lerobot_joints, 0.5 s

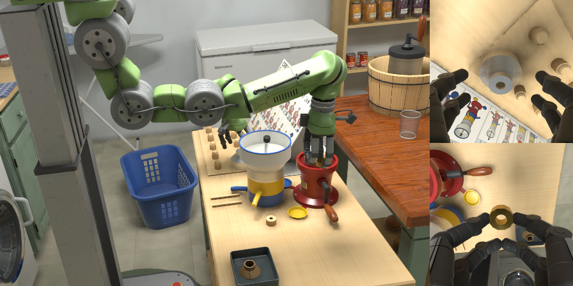R joints 4 15 59 34 122 145 -147, 579 -229 261, -7 0 -100, -7 -100 0, 26, tips 19 -21 147, 18 21 146, -18 7 142, -18 -7 142. L joints -2 -18 32 87 134 115 97, 442 217 91, 12 12 -98, -70 71 0, 88, tips 19 52 147, 18 -52 147, -18 -52 147, -18 52 147. Torso joints 765. Base. Camera 222 -1206 856, 8 88 -46, 99 -13 -7
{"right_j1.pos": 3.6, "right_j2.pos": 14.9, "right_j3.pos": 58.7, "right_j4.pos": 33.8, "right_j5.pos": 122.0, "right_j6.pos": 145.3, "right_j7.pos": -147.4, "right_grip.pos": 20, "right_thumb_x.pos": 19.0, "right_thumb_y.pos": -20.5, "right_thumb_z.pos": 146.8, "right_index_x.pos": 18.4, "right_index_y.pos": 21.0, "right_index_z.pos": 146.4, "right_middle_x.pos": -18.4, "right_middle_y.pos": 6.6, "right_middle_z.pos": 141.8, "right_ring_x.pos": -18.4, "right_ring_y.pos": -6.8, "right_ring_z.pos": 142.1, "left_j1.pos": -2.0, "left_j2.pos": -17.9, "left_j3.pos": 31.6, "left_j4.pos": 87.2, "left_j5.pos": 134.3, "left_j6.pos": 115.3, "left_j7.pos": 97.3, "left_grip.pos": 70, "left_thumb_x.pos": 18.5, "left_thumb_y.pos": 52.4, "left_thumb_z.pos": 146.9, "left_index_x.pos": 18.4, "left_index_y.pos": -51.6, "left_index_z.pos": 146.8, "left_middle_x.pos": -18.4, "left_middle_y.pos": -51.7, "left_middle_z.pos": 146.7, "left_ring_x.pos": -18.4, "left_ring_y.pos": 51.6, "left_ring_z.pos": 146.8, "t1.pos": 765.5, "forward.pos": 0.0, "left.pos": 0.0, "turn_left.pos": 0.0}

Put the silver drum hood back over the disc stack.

{"right_j1.pos": 3.6, "right_j2.pos": 14.9, "right_j3.pos": 58.7, "right_j4.pos": 33.8, "right_j5.pos": 122.0, "right_j6.pos": 145.3, "right_j7.pos": -147.4, "right_grip.pos": 8, "right_thumb_x.pos": 18.9, "right_thumb_y.pos": -8.3, "right_thumb_z.pos": 142.6, "right_index_x.pos": 17.4, "right_index_y.pos": 3.9, "right_index_z.pos": 140.3, "right_middle_x.pos": -18.4, "right_middle_y.pos": 4.1, "right_middle_z.pos": 140.8, "right_ring_x.pos": -18.4, "right_ring_y.pos": -4.2, "right_ring_z.pos": 140.9, "left_j1.pos": -1.4, "left_j2.pos": -15.5, "left_j3.pos": 28.4, "left_j4.pos": 84.5, "left_j5.pos": 137.1, "left_j6.pos": 110.2, "left_j7.pos": 99.8, "left_grip.pos": 70, "left_thumb_x.pos": 18.5, "left_thumb_y.pos": 52.5, "left_thumb_z.pos": 146.9, "left_index_x.pos": 18.4, "left_index_y.pos": -51.6, "left_index_z.pos": 146.5, "left_middle_x.pos": -18.4, "left_middle_y.pos": -51.6, "left_middle_z.pos": 146.5, "left_ring_x.pos": -18.4, "left_ring_y.pos": 52.5, "left_ring_z.pos": 146.6, "t1.pos": 765.5, "forward.pos": 0.1, "left.pos": -0.1, "turn_left.pos": 0.0}
